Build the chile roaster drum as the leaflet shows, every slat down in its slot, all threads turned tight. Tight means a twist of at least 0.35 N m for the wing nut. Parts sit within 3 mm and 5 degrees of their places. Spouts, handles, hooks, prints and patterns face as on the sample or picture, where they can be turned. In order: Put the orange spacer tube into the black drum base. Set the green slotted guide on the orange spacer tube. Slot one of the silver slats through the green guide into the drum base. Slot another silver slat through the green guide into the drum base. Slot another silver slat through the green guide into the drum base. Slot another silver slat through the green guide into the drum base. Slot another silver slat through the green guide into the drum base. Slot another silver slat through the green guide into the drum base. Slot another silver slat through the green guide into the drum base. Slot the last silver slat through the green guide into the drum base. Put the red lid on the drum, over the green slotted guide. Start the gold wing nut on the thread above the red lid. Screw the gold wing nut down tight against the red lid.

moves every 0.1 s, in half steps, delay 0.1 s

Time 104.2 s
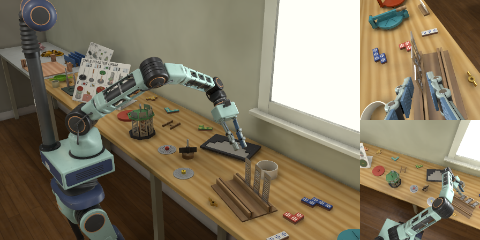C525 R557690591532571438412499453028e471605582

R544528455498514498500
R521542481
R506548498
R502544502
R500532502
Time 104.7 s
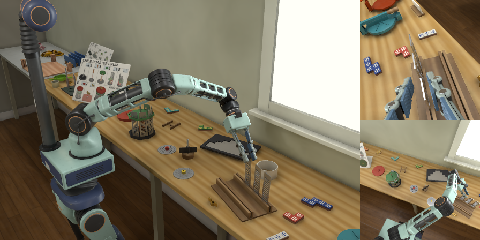C525 R565701582527571435408499461028e478618583

hold
R500502502
hold
hold
R500500500502500500472
hold
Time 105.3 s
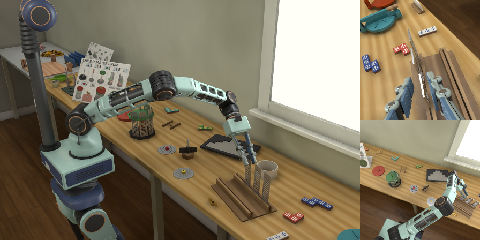C525 R565703583527571435408499461028e478618583

hold
hold
hold
hold
hold
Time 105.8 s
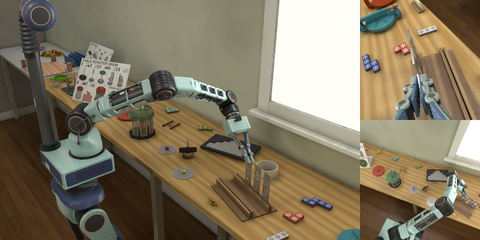C525 R565703583527571435408500461002e478618583

hold
R500488500
R500466500
R498438500
R498416502
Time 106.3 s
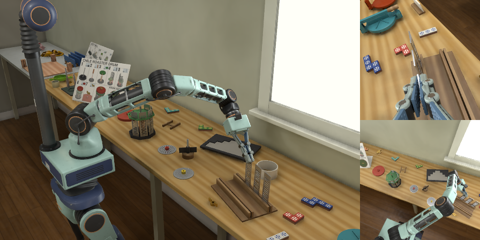C525 R565698583527571435408500461002e476614583

R493418514498494500500e476458495
R480436537498482500500e471452492
R469456558500472500500
R464468568500466500500
R462476572500464500500
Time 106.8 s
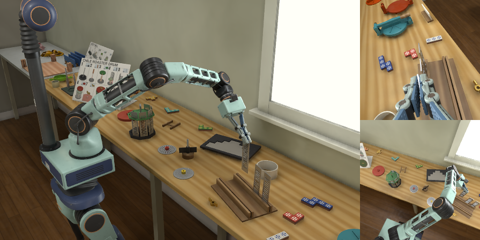C525 R561681590536571439414500449002e470603582

R462480574500464502500
R460482574500464502500
R460482572500462500500e463464490
R458482573500462500500e465466488
R458482573502464502500
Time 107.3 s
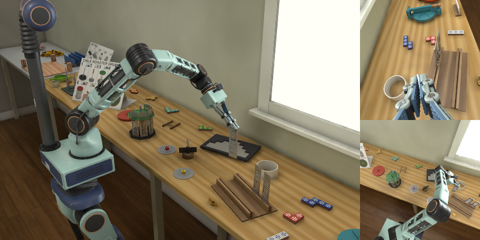C525 R550675611555570455437500422002e459591580

R456484573502464502500
R454486571500462500500
R454486569500464500500e466476494
R454484571500464502500e467478492
R452486569500462502500e467478492
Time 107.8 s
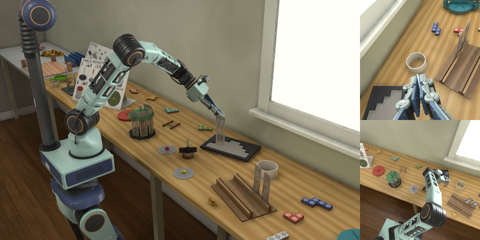C525 R538671630567571477468500405002e449582579

R450486569500462500500e465478492
R450486567500462500500e467480492
R448486567500462500500e469482492
R446486565500462500500e471484490
R444486563500462502500e473488488
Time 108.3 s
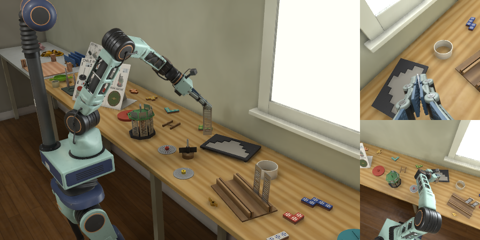C525 R525667649571571502503500400002e440576578

R442486563500464502500e477490487
R441488561502464500500e483494485
R439488562502462500500
R437486562500462500500
R433488560500462500500
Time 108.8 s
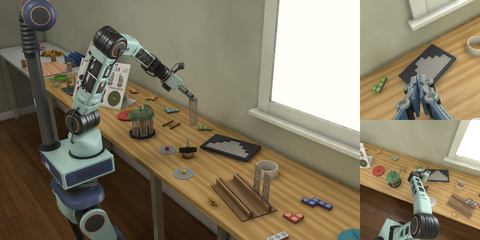C525 R508663667566570527538501407002e434574574

R433488558500462502500e511512477
R431488558500462502500e521516475
R433488556502462500500
R429490556502462500500
R427490554500462500500
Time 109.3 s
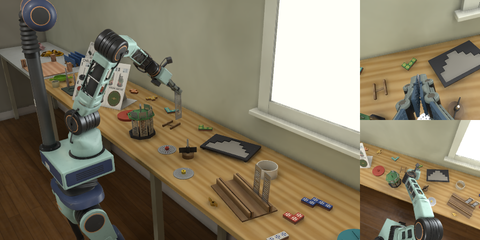C525 R490659683552570548568500427002e437576570

R425490552500462502500
R425490552500462502500
R425492550500462500500
R421492551500462500500
R421492551502462500500
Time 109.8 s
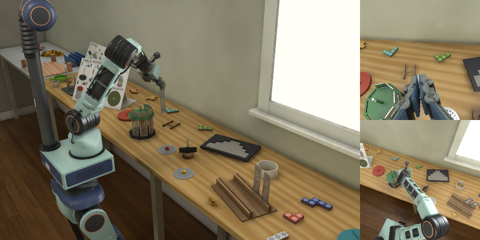C525 R467656699529571564591500458002e448583570

R421494549502462502500
R419496549500462502500
R419496547500464500500
R419498547500464500500
R416502545500462500500
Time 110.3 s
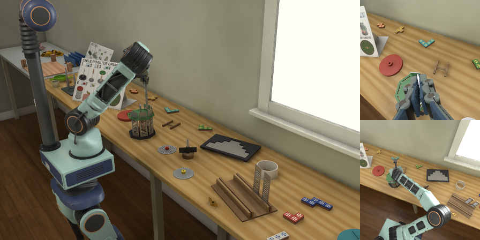C525 R447655711508571570599500489002e458590577

R420508545502462500500
R420514543502464502500
R432528536500470502500
R457548523500482500500
R482556509502492500500
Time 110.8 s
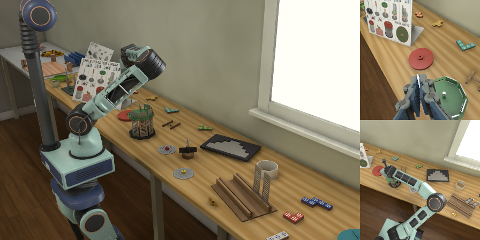C525 R426659723484571569597501522002e468600593

R494554500
R500540498
R500518500
hold
hold
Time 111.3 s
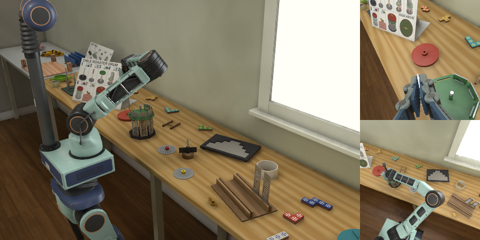C525 R423670724481570569597501526002e469602597

R502510500
R502524500
R500536500e507510510
R500544500e505510514
R500562500
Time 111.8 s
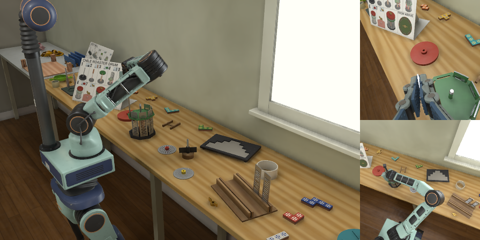C525 R423675724481570569597501526002e469603598

R500576500
R498580500e510522531
R500574498e522540527
R502556498e521540517
R500538498e515532511
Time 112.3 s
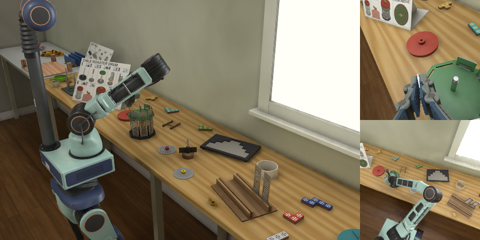C525 R423695725481570569597501526002e472608605

R500528500e512526507
R500520500e510522505
R500512500e506512504
Re502506502
hold
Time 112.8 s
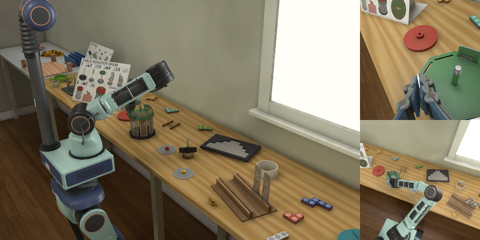C525 R423702724481570569597501526002e475615607

hold
R500500500500500500510
R500500500500498500509
hold
R500500500500500500500
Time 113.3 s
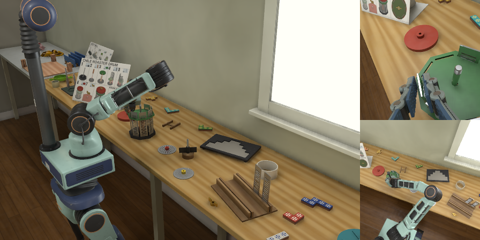C525 R423702724481570569596501527015e475614607

R500496500e500500500
R500472500e488474495
R504448498500502500500e473446484
R523442487500510500500e472444466
R547454473500520500500e481458449
